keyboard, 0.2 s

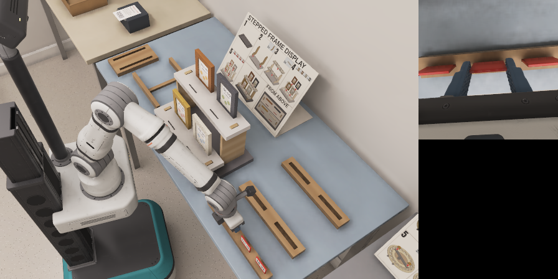R 67 1200 575, 18 98 11, 53 0 -85, 49. Base. Camera 1252, 0 80 60, 100 0 0

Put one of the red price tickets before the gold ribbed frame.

> a5 r33 w10 x14
